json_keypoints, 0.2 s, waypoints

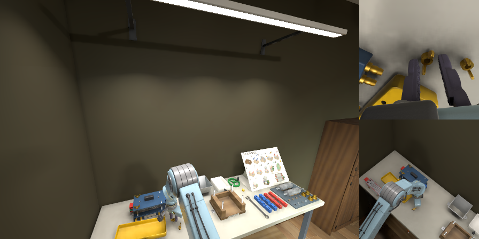R 627 32 23, 2 -3 -100, -68 -74 0, 25. Base. Camera 30 158 772, 94 -27 -21, -28 -96 0
{"arm": {"points": [623.6, 35.7, 142.8, 641.7, 48.6, 22.8, 611.5, 15.7, 23.0]}, "base": [0.0, 0.0, 0.000]}

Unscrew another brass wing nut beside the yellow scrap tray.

{"arm": {"points": [630.6, 44.7, 172.1, 649.5, 57.8, 52.2, 618.8, 25.3, 52.2]}, "base": [-0.2, 0.0, 0.000]}
